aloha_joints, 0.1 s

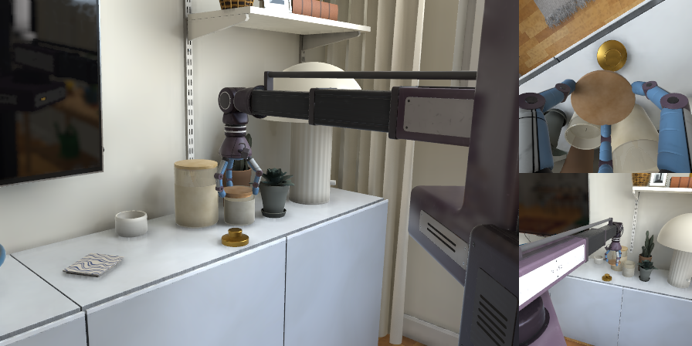R joints -40 185 179 0 -90 -38, 663 520 136, 0 0 -100, 21 98 0, 87, tips 0 -55 146, 43 25 146, -42 25 146. Torso joints 553. Camera -589 493 441, 98 -3 -20, -3 -100 1
[-0.704, 0.185, 0.179, -0.001, -1.573, -0.658, 0.61, 0.000, -0.055, 0.146, 0.043, 0.025, 0.146, -0.042, 0.025, 0.146, 0.553]

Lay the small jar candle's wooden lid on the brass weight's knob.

[-0.741, 0.170, 0.164, 0.001, -1.575, -0.621, 0.51, 0.000, -0.036, 0.145, 0.021, 0.012, 0.141, -0.019, 0.011, 0.141, 0.553]
